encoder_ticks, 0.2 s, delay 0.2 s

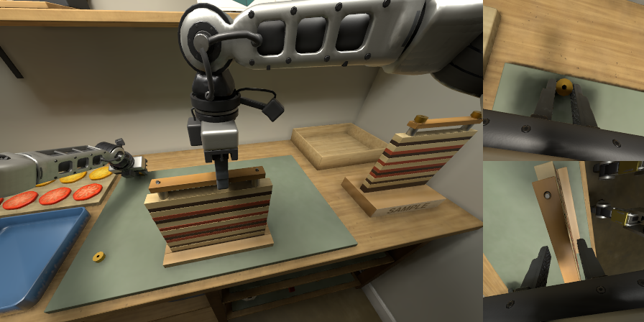R joints 117 9 -95 96 -63 86 -16, 361 40 288, 0 2 -100, -98 -18 0, 40. L joints 83 43 -114 50 -88 35 24, 646 434 35, 51 10 -85, 19 -98 0, 23. Torso joints 465. Base. Head 0 38. Camera 126 0 502, 79 0 -61, 0 -100 0
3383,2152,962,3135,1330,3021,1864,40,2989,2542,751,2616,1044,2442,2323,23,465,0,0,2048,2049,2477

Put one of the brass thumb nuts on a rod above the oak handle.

3406,2169,986,3124,1355,3057,1851,40,3043,2569,739,2679,1012,2479,2369,0,466,0,0,2048,2049,2477
